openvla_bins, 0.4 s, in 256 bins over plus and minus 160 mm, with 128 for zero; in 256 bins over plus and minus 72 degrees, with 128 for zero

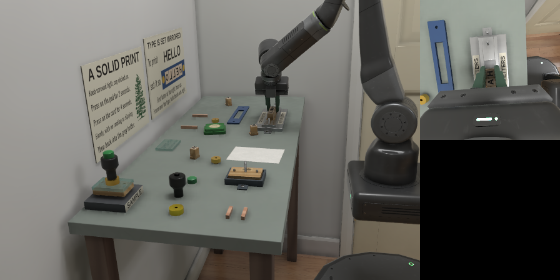R 226 -116 1485, 14 73 67, 97 4 -25, 19. Base. Camera 441, -6 -94 -33

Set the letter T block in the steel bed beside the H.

128 126 127 128 128 128 70 128 128 128
